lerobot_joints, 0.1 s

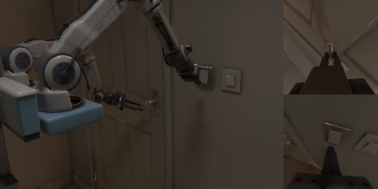R joints 9 41 108 135 29 27, 891 -202 1178, 79 21 -57, 26 -97 0, 0. L joints 15 81 84 126 59 -33, 898 182 981, 79 -50 -36, 59 45 67, 16. Torso joints 921. Camera -49 -912 1455, 63 73 -27, 74 -67 -4
{"right_j1.pos": 9.3, "right_j2.pos": 40.7, "right_j3.pos": 107.8, "right_j4.pos": 135.1, "right_j5.pos": 28.5, "right_j6.pos": 26.7, "right_grip.pos": 0, "left_j1.pos": 15.4, "left_j2.pos": 80.6, "left_j3.pos": 83.9, "left_j4.pos": 126.5, "left_j5.pos": 59.0, "left_j6.pos": -32.7, "left_grip.pos": 20, "t1.pos": 921.2}

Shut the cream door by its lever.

{"right_j1.pos": 9.3, "right_j2.pos": 40.8, "right_j3.pos": 107.6, "right_j4.pos": 134.9, "right_j5.pos": 28.5, "right_j6.pos": 26.9, "right_grip.pos": 0, "left_j1.pos": 14.6, "left_j2.pos": 82.9, "left_j3.pos": 80.0, "left_j4.pos": 126.8, "left_j5.pos": 59.1, "left_j6.pos": -29.7, "left_grip.pos": 0, "t1.pos": 921.1}
